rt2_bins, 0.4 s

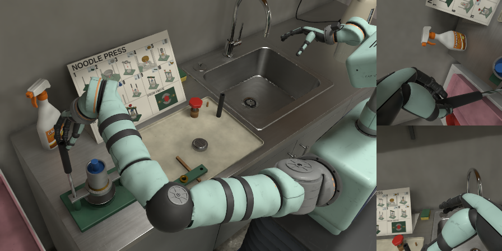R 396 -273 344, 34 73 -60, 92 -40 3, 81, tips 13 -10 103, 18 89 104, 3 90 105. L 516 533 312, -8 49 -87, -99 4 11, 13, tips 13 -25 105, 18 -49 105, 3 -53 105. Base. Camera -88 760 996, 47 -53 -71, -69 -72 8

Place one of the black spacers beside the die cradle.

0 128 128 128 128 128 128 0 128 128 128 128 128 128 128 128 128 128 128 81 130 128 128 221 128 128 128 128 128 128 128 128 128 128 128 128
